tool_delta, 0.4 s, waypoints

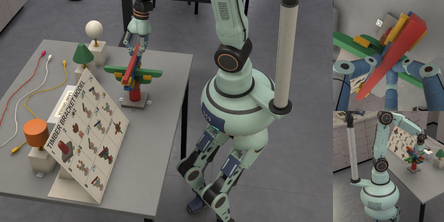R -127 1009 1437, -15 96 -24, 97 10 -21, 12, tips 0 -18 147, 7 10 143, -5 10 144. Base. Camera 1225, 0 68 73, 100 1 0

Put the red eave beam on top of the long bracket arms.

R500500500500500500523t500491499i515505503m482504503
